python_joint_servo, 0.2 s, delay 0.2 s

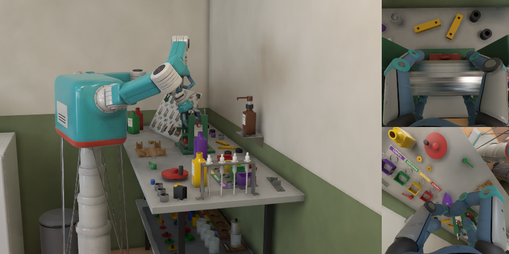R joints 87 93 -45 120 124 -112 -18, 308 -352 348, -1 0 -100, 27 96 0, 37, tips 0 11 109, 19 0 91, 0 61 124, -19 0 91. L joints 92 20 -78 81 -115 73 24, 543 -48 143, 48 -14 -87, 40 -85 35, 94, tips 0 54 123, 54 0 123, 0 -54 123, -54 0 123. Torso joints 458. Base. Camera -662 -2252 646, 46 86 -21, 88 -47 0
right.servo_j([1.511, 1.627, -0.777, 2.087, 2.169, -1.949, -0.317])
right.gripper.move(0.037)
right.move_thumb(0.000, 0.011, 0.109)
right.move_index(0.019, 0.000, 0.091)
right.move_middle(0.000, 0.061, 0.124)
right.move_ring(-0.019, 0.000, 0.091)
left.servo_j([1.611, 0.348, -1.355, 1.419, -2.010, 1.277, 0.410])
left.gripper.move(0.094)
left.move_thumb(0.000, 0.054, 0.123)
left.move_index(0.054, 0.000, 0.123)
left.move_middle(0.000, -0.054, 0.123)
left.move_ring(-0.054, 0.000, 0.123)
torso.move(0.458)
base.move(0.000, 0.000, 0.000)

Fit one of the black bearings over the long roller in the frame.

right.move_thumb(0.000, 0.010, 0.109)
right.move_middle(0.000, 0.062, 0.124)
right.move_ring(-0.020, 0.000, 0.091)
left.servo_j([1.662, 0.365, -1.315, 1.415, -1.955, 1.319, 0.381])
